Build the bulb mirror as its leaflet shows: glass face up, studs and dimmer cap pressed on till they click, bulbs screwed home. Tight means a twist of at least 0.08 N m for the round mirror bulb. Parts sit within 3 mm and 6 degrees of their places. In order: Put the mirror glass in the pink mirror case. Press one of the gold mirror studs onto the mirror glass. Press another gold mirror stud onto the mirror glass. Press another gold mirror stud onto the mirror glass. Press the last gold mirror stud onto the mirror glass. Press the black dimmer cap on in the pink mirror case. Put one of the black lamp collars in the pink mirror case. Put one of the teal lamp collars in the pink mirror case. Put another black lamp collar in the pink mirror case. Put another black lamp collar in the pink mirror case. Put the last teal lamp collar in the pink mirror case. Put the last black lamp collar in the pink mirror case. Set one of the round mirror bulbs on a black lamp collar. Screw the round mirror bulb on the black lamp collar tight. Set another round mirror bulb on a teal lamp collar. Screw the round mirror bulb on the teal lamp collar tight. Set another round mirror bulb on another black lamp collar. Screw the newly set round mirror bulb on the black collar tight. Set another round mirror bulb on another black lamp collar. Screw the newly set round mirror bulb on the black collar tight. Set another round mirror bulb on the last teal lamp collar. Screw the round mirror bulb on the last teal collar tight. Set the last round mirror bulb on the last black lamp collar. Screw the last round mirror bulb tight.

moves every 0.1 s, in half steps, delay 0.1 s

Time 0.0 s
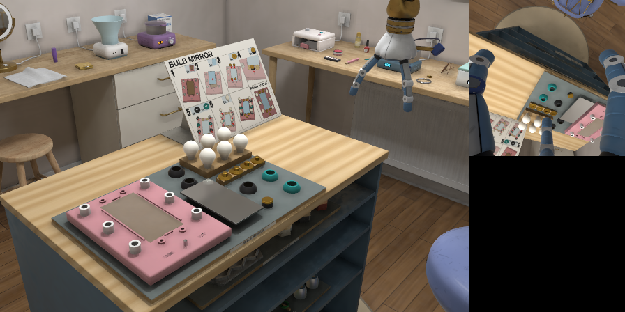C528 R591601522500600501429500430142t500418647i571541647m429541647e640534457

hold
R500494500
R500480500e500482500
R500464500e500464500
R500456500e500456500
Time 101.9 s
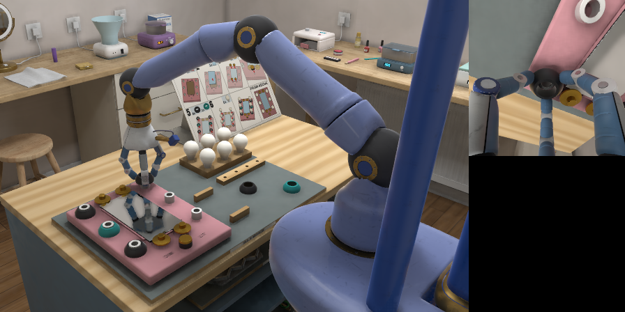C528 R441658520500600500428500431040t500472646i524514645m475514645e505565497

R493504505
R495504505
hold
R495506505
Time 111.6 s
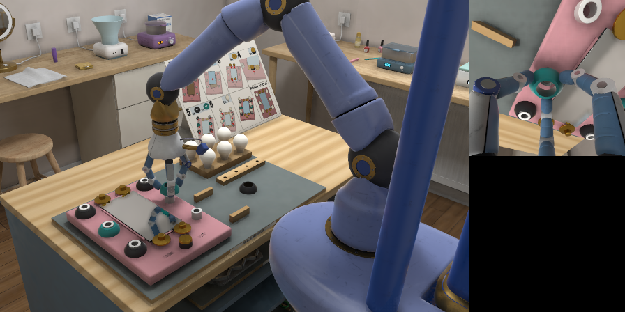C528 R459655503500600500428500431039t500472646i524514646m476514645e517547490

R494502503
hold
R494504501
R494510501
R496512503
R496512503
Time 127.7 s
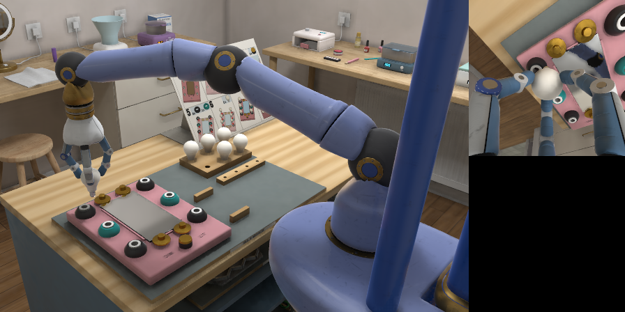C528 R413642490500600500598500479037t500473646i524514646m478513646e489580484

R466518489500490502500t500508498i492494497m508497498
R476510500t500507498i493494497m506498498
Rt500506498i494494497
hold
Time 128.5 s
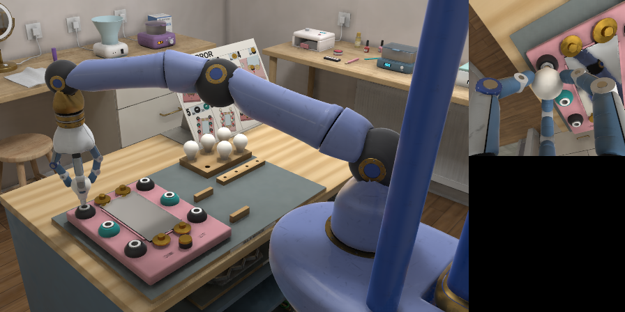C528 R411644488499600500599501483038t500473647i525514646m478514646e487583482

R488506500i492495497m505496498
R488508502
R486508502
R487510504
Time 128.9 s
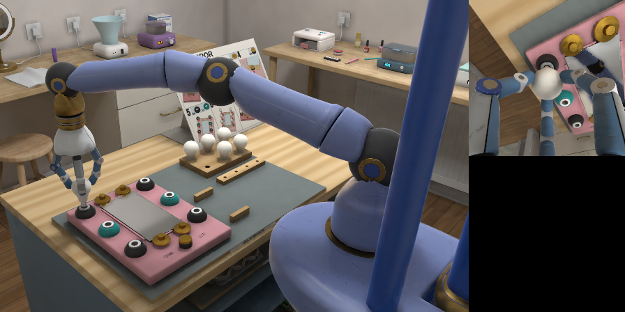C528 R411646488499600501599501483038t500473647i524514646m478513646e488583482

R487510504
R487508504
R487508504
R487508504
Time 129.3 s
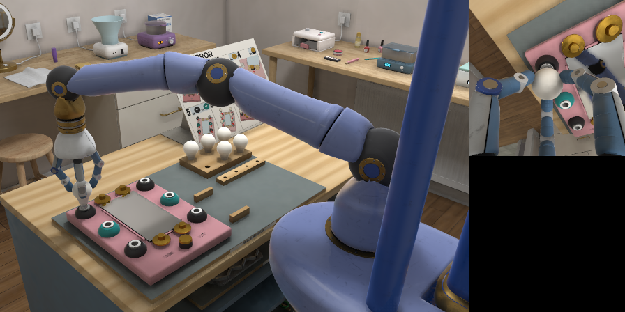C528 R411648488499600500599501483038t500473647i524514646m478513646e488583483

hold
Rt499508497i492495497m507496497
Ri491495497m508496497
Rt499510496i490494496m509495496
R487502504498526498500
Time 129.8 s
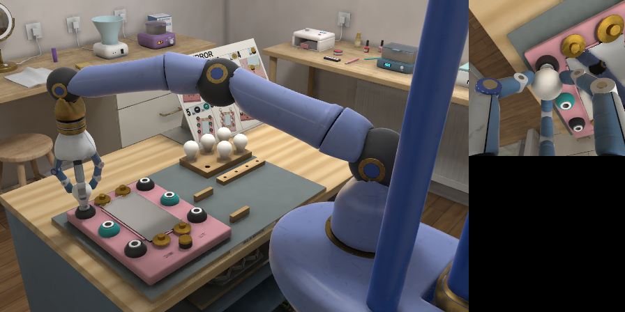C528 R411648488499600500599501483037t500473646i523514646m478513646e488583483

R487502504498570498500
R487502504500602500500t499509497e524444508
R487502506500612500500
R487502506500614500500
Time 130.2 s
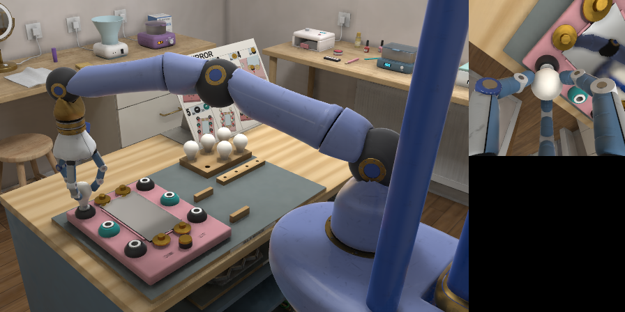C528 R411648488499600500581501441037t500473646i523514646m478513646e487583482

R487502506500614500500
R488504504498612500500t499509497i492493497m510496497
R488504504498612498500
R488502504500612498500
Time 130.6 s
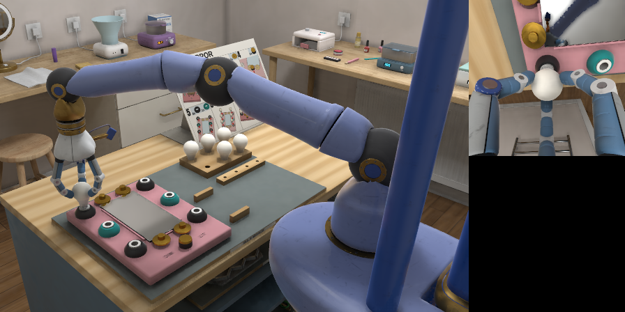C528 R411648488499600500497500400037t500473646i523514646m477513646e487582480

R488504504500614498500
R488504504500614500500
R488504504500612500500
R488504502498612500500t499508497m511494496
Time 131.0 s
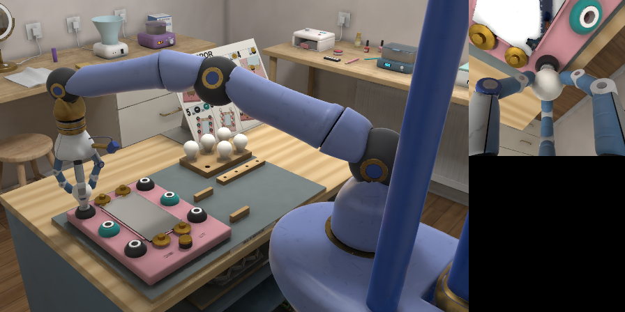C528 R411648488499600501422500437037t500474646i523514646m477514646e487580478

R488504502498612498500
R488504502500612498500
R488504502500614498500
R488504502500614500500
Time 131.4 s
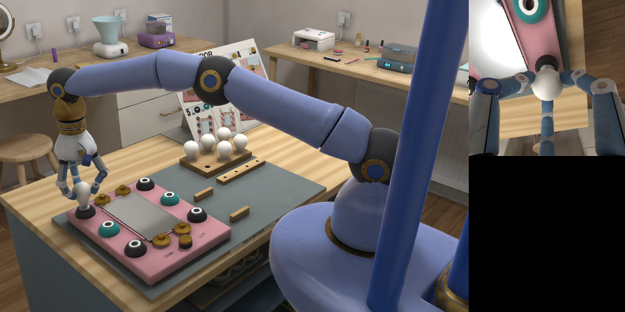C528 R411648488499600500400499507037t500474646i523514646m478514646e486580476

R488504502500612500500
R488504502500612500500
R486504502500612500500
R486504502500614500500
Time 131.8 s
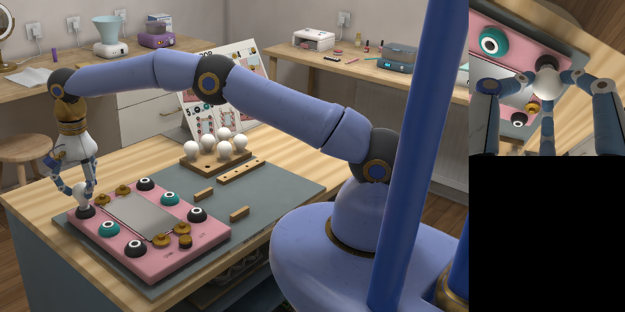C528 R411648488499600501450499586037t500474646i524514646m479514646e485579473

R486504502498614500500
R487504504498612500500
R485504505500612498500
R485504505500614498500
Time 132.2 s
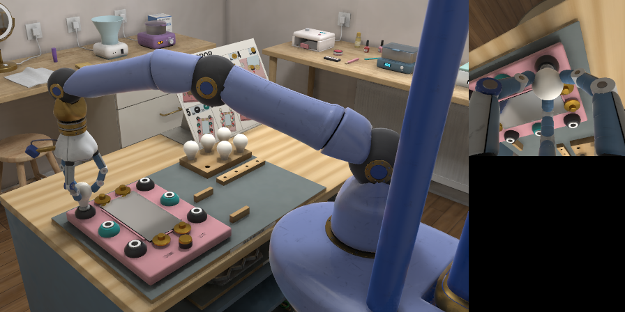C528 R411648488499600500533500594037t500474646i524513646m479514646e484579470

R485504505500614500500
R485504507500612500500
R485504507500612500500
R487504506500598500500
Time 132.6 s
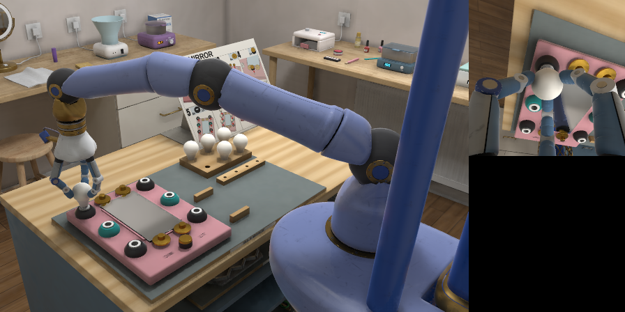C528 R411649487499600500589501546037t500473646i524513646m479513646e484579468

R487504506500568500500
R487504506502548498500t499509497i491495497m509494496
R487504506502544498500
R489506508500542498500e510450448
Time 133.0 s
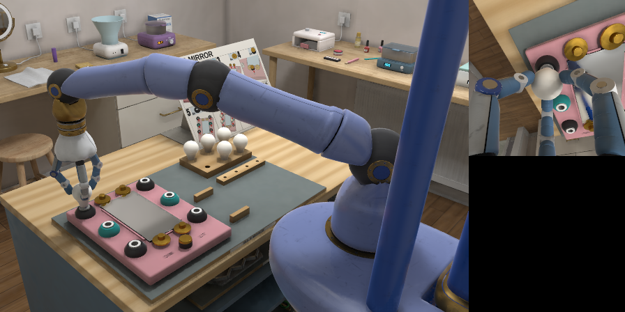C528 R411649487500600500599500486037t500473646i524513646m478513646e483580466

R487504508500536500500e502460425
R485502509500522500500e506458436
Re512450451
hold
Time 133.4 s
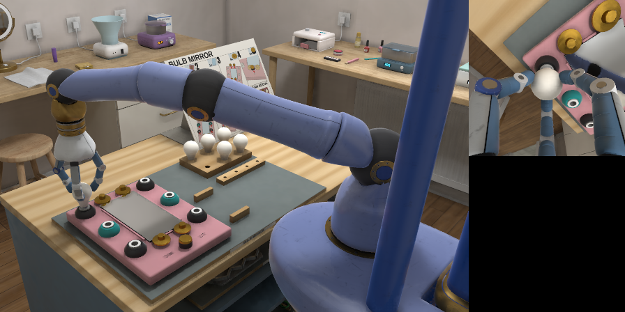C528 R411649487500600500594500466037t500473646i523513646m478513646e482582461

hold
R487504506502502500500t500506498i495496498m507496497
R487502504502504500500t500501500i499499500m502499500
Rt500499500i501500500m499500500
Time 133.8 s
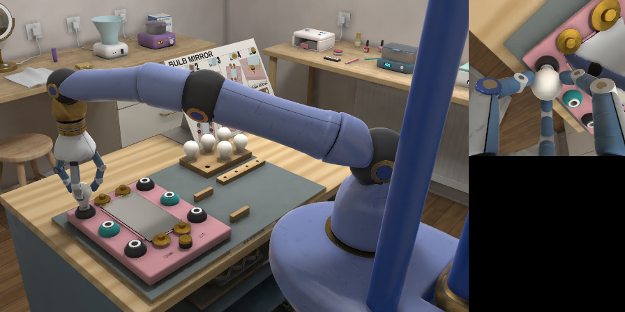C528 R411649487499600500593501464037t500473646i523514646m477513646e481582461

Rt500499500i501501500m499501500e510454450
R487504506500488500500t500498500i502501500m498501500
R487504506500468500500t500498500i502502500m498502500
R487504504500434500500t500494500i506503500m494504500
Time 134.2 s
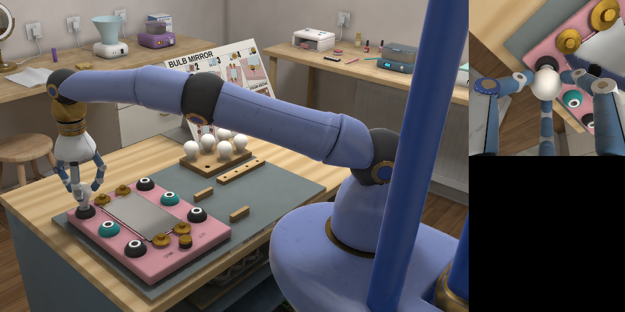C528 R411649488499600500595501470042t500471647i525515646m475514646e481583460

R487502504500404500500i505502500m494504500
R487502504500392498500m496502500
R487502504502390498500
R485502505500388500500
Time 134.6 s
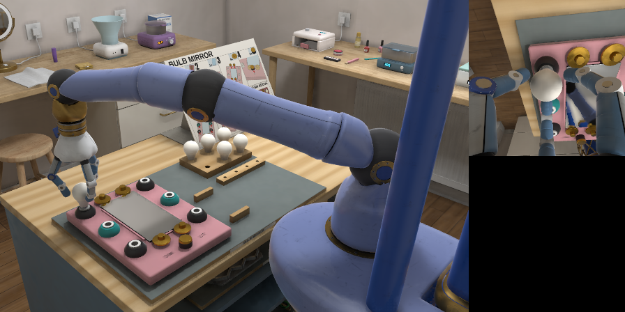C528 R411649488500600500592500540053t500465647i530517646m470517646e482582462

R486502502500388500500
R487504504500390500500
R487504504500390500500
R487502506500388500500
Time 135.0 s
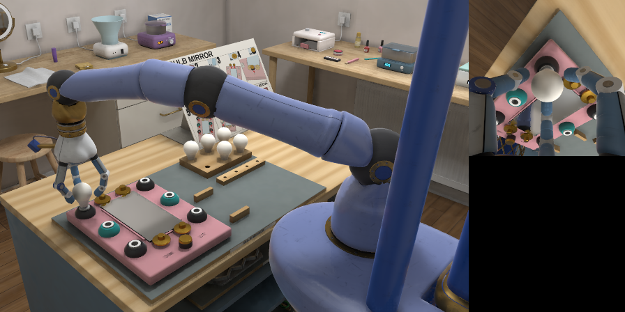C528 R411650488499600500531500595053t500465647i530517646m470517646e483581464

R487502504500388498500
R487502504500390498500
R487502504500390500500
R487500504500388500500
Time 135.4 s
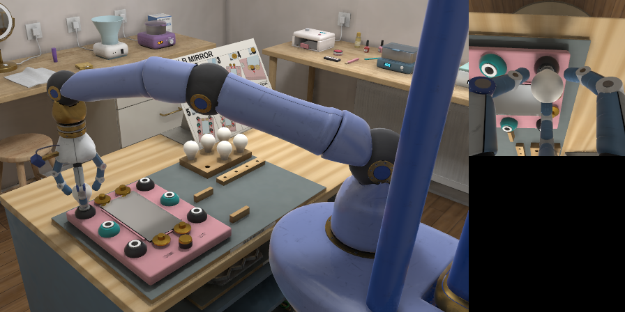C528 R411650488499600500449499586053t500465647i530517646m470517646e483580466

R488500504500388498500
R488502504500388498500
R487502504500390500500
R487502504500390500500
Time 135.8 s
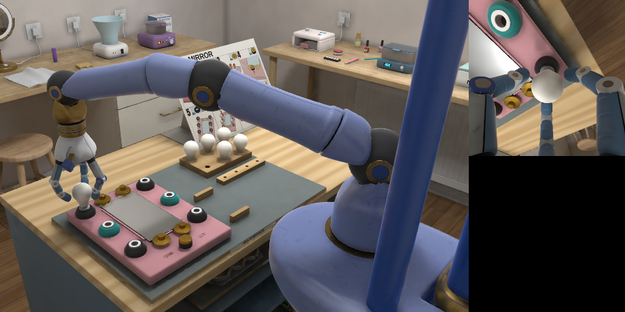C528 R411650488499600500402499518053t500465647i530517646m470517646e484579469

R487502504500388498500
R487502504500388498500
R486502502500390498500
R488502504500390500500
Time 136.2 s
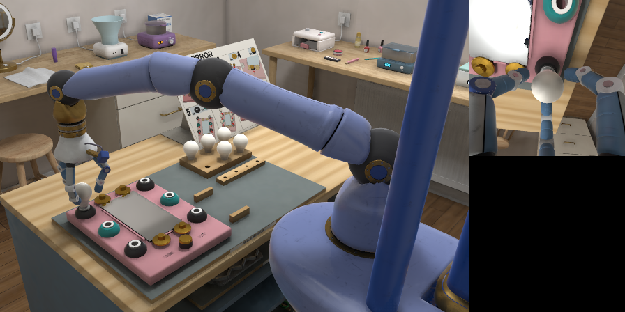C528 R411650488499600500416500446053t500465647i530517646m470517646e485580471

R487502504500388500500
R487500504500388500500
R487502504500388498500
R486502502500388498500
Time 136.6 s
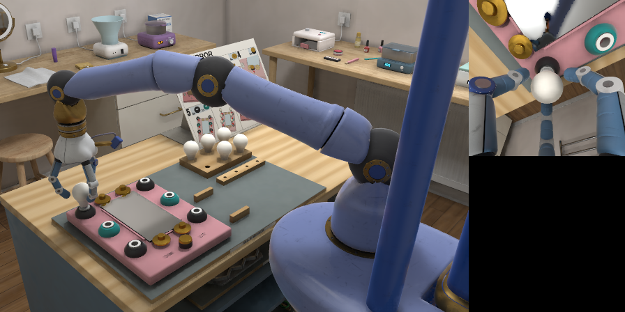C528 R411650488499600500485500401053t500465647i530517646m470517646e485580474

R487502504498390500500e524438498
R487500504498390500500
R487500504500394500500
R487500504500418500500
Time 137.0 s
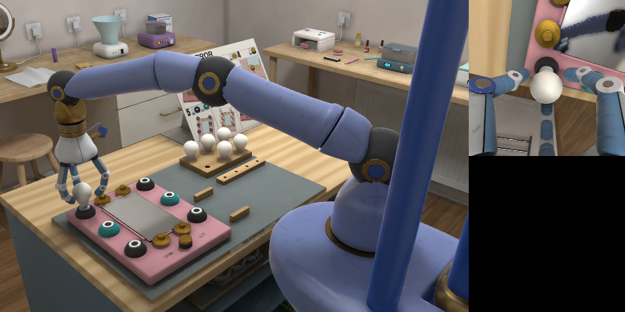C528 R411650488500600500564500423053t500465647i530517646m470517646e486580476

R487500504500444500500
R487502504500454500500
R487502504500458500500
R488502502500460500500e531452529
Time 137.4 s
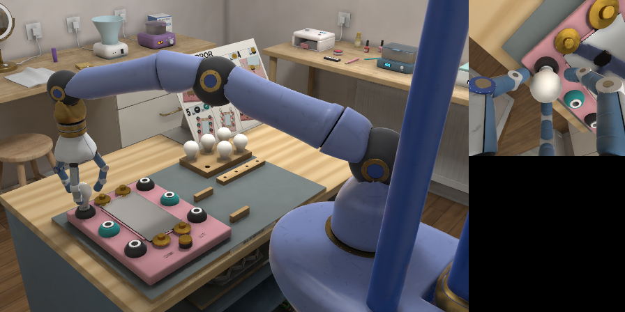C528 R411650488500600500593500464053t500465647i530517646m470517646e486581477

R486500502500474500500e535460539
R482498503498490502500
hold
R488502504500500500500
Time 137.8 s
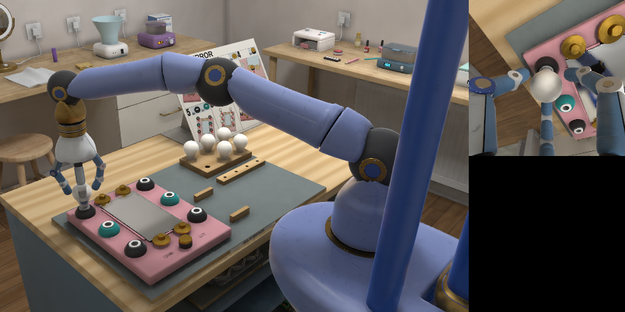C528 R411650488499600500599501483053t500465647i530517646m470517646e487583482

hold
hold
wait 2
R487500504500502500500t500505500i496498500m504498500
R485500505498506498500e519444493
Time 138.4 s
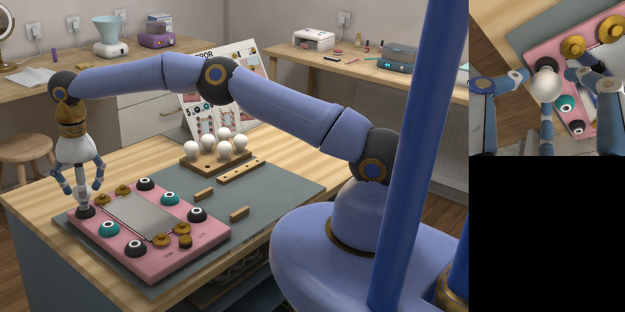C528 R411650488499600501599501483053t500465647i530517646m470517646e488582482

Rt500505500m504498500
R487502504t500505500i496498500m504498500
R487502504500500500500t500505500i496498500m504498500
R487502504500508500500t500500499i496498500m504498500
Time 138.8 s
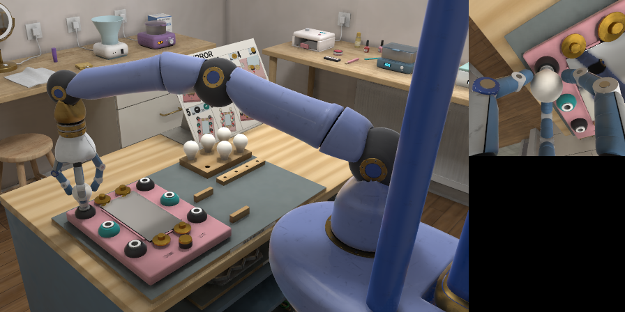C528 R411650488500600500598500481043t500471647i526515646m475515646e487582480

R488502504500546500500t500502499i499499500m501499500
R488502504500590500500t500507497i493496497m507496497
R487502504500608500500t500513496i487493495m513493495
R487502504500612498500t500516495i484491493m517491493
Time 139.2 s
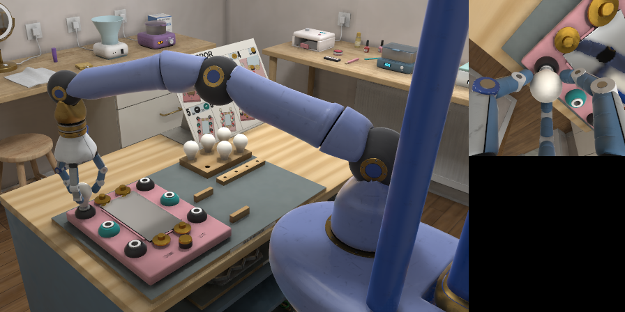C528 R411650488499600500585501448041t500470647i525514646m475514647e487581480

R487500504500614498500m516491493
R488500504500612500500t500514495
R488502504500612500500
R488502504500612500500m516490493
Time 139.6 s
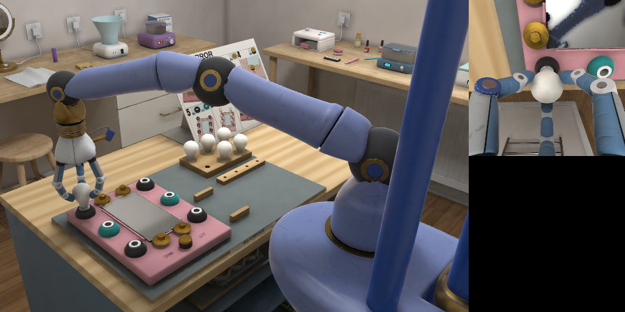C528 R411650488499600500516500401039t500472646i523514646m476514646e486580477

R488500504500612500500
R488500504500612500500
R488502504498612498500
R488502504498612498500
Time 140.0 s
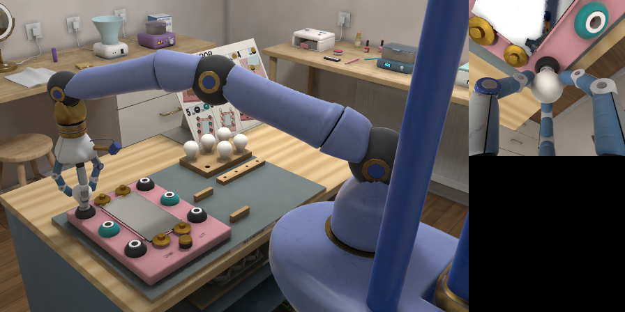C528 R411650488499600500428500430039t500473646i523514646m476514646e485580474

R488502504500612500500
R488502504502612500500
R488502504500614500500
R487502504500612500500
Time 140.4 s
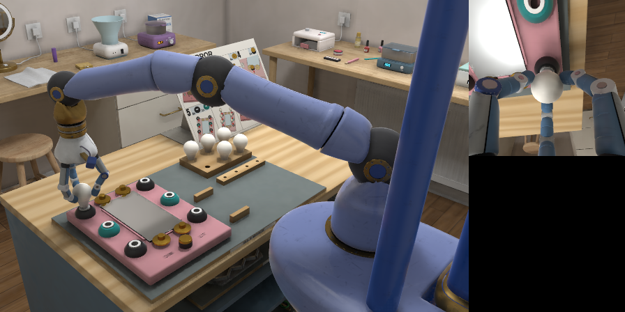C528 R411650488499600500400499509039t500473646i523515646m476514646e485579472

R488502504500612498500
R488502504500612500500i485489493
R487502504500612500500
R487502504500612500500
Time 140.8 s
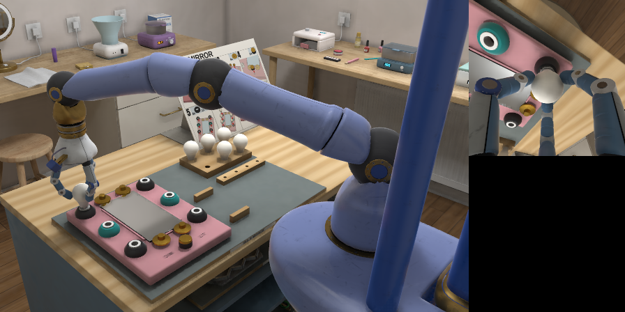C528 R411650488499600500441499581039t500473646i524514646m477514646e484580469

R487502504500612500500
R488500504500614500500
R488502504500614500500
R487502504500612500500
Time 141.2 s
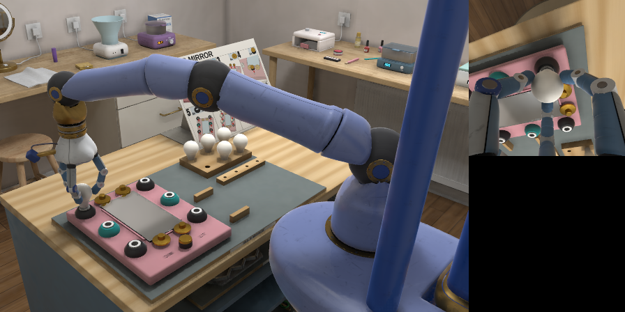C528 R411650488499600500524500597039t500473646i524514646m477514646e483580467

R487500504500612500500
R487500504502612500500
R487502504502612498500
R487502504500612500500
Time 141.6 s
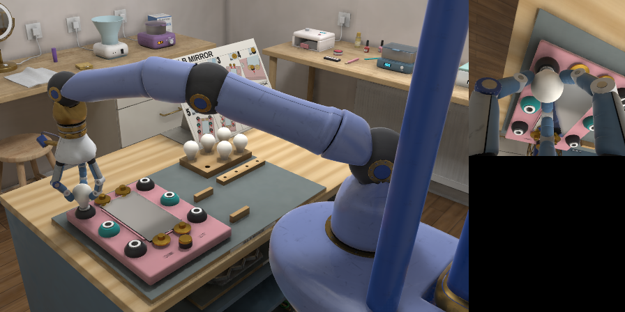C528 R411650487499600500583501555039t500473646i524514646m477514646e483580465

R487500504500608500500
R488500504500602500500i484491493m514489493e509452444
R487500504500568500500e509454442
R487500504
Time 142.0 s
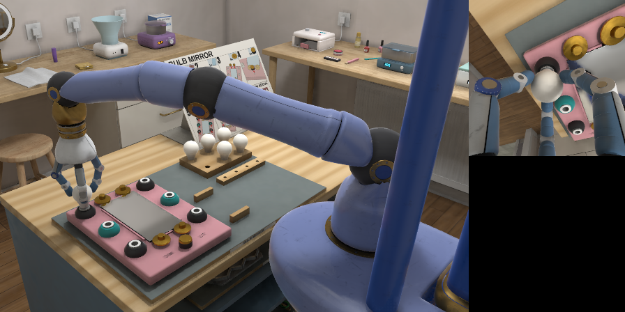C528 R411651487499600500597501477039t500472646i524513646m477514646e482582462

hold
hold
hold
hold
R488500504
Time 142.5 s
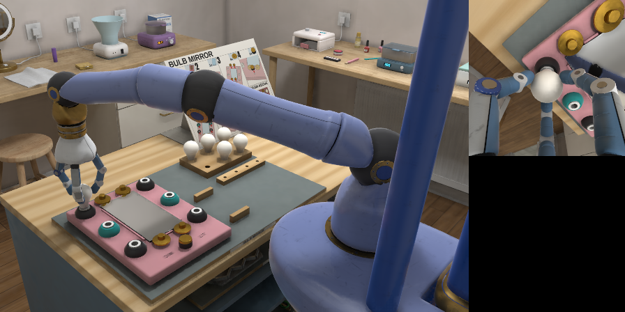C528 R411650487499600500594501466039t500472646i524514646m477513646e481582461

R490500504
hold
hold
R487500504500504498500t500508497i491494496m509494496
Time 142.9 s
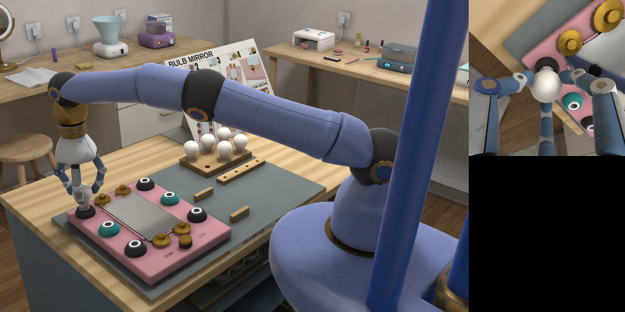C528 R411650487499600500594501466039t500472647i524513646m476513646e482582460

R485500505500508498500t500501500i498499500m502499500
Rt500499500i501500500m499500500
R487500504502500500500t500499500i501501500m499501500
R487502504502488500500t500498500i501501500m498501500
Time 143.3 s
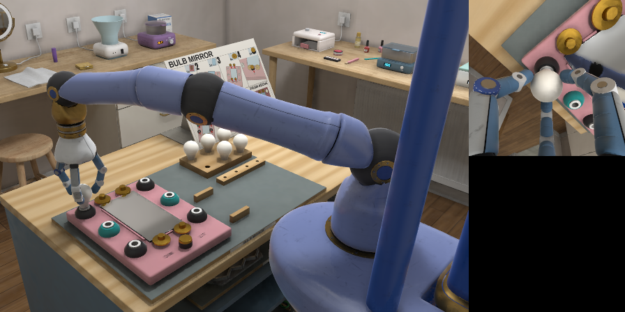C528 R411650487500600500593500463043t500470647i525514647m475514647e481583460

R488502504500470500500t500498500i502501500m498501500
R488502504500436500500t500495500i505503500m495503500
R487502504500404500500
R487502504500390500500i503502500e515442467
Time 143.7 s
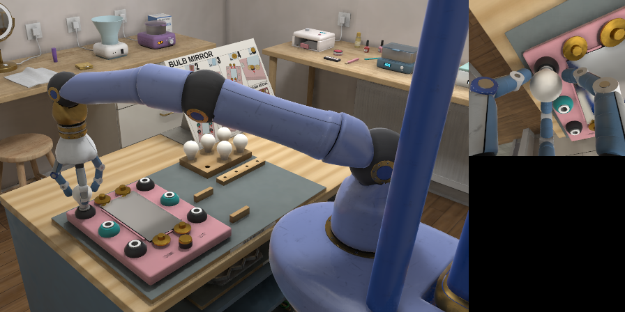C528 R411650487499600500600501499049t500466647i528516647m472516647e481582460

R487500506500388500500
R487500504500390500500
R487502504500390500500
R488502504500388498500
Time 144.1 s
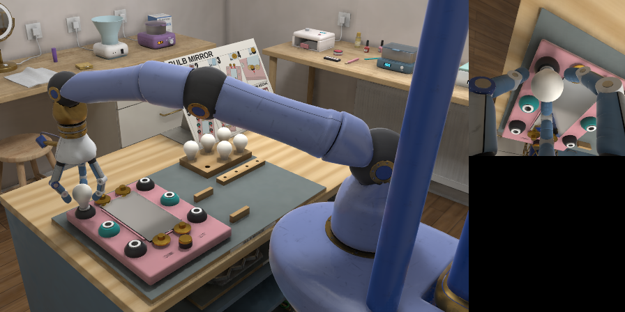C528 R411650487499600500559501581054t500465647i530517647m470517647e482581463

R488502504502388498500
R487502506500390500500
R487502504498390500500
R487500504500388500500
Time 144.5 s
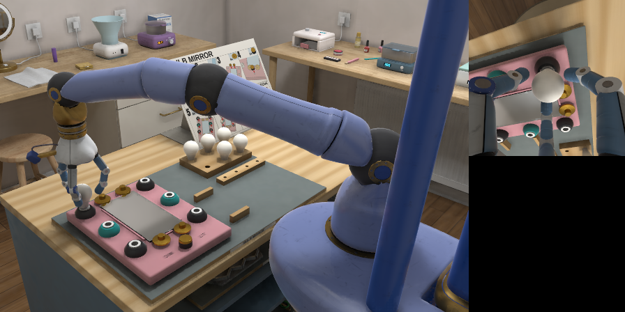C528 R411651487499600500478500598054t500465647i530517647m470517647e483580465

R487500504500388500500
R488502504500388498500
R488502504500390498500
R486502502500390500500
